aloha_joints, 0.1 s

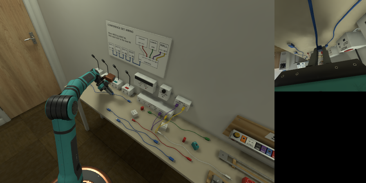R joints -49 19 92 -43 90 120, 639 434 72, 33 -65 -68, 89 45 0, 15. Base. Camera 180 -367 880, 53 54 -65, 74 -67 5
[-0.854, 0.335, 1.610, -0.746, 1.575, 2.101, 0.14, 0.000, 0.000, 0.000]

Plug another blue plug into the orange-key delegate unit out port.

[-0.908, 0.312, 1.529, -0.799, 1.548, 1.933, 0.00, 0.000, 0.000, 0.000]
